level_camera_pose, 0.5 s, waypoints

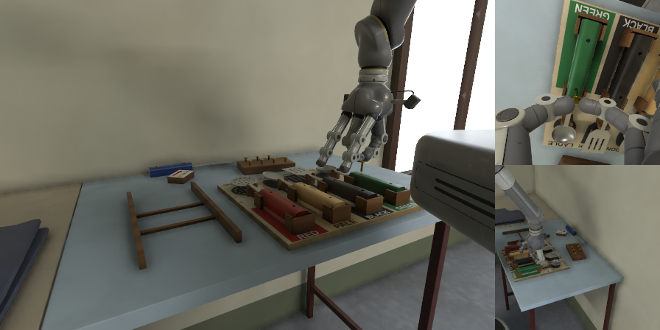R 270 164 642, -5 100 -3, -81 -6 -59, 4, tips 0 -16 158, 30 111 168, 0 12 160, -30 111 168. Camera 248, -1 26 97, 100 2 0
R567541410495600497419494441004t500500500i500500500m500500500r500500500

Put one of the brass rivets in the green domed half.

R568544411495600497419495441000t500503499m500497498
